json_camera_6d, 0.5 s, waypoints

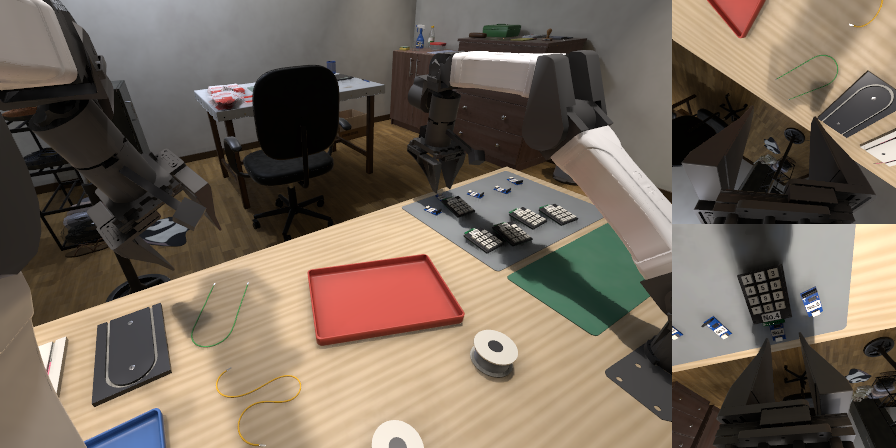R 246 -88 764, 0 79 61, -90 27 -34, 38. L -192 26 440, 17 57 81, -67 66 -32, 75. Camera 396, -4 -84 -54
{"right": {"position": [0.246, -0.088, 0.764], "rotation": [0.435, 0.552, -0.711, -0.900, 0.270, -0.341], "gripper": 0.038}, "left": {"position": [-0.192, 0.026, 0.440], "rotation": [0.719, 0.488, -0.495, -0.674, 0.664, -0.323], "gripper": 0.075}}

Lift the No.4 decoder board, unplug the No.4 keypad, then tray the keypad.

{"right": {"position": [0.248, -0.089, 0.772], "rotation": [0.449, 0.551, -0.704, -0.894, 0.279, -0.351], "gripper": 0.038}, "left": {"position": [-0.192, 0.026, 0.440], "rotation": [0.719, 0.488, -0.495, -0.674, 0.664, -0.323], "gripper": 0.075}}
